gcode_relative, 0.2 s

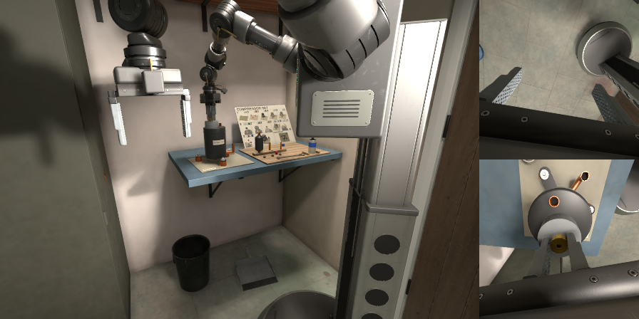R 546 -413 240, 0 0 -100, -85 52 0, 25. L 402 299 283, 0 0 -100, -73 -69 0, 110. Base. Camera 145 687 356, 22 -93 -28, -97 -22 -3

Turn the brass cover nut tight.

T1 G91 G1 X0.2 Y-1.1 Z-0.1 A0.0 B0.0 C-16.2 S0.2
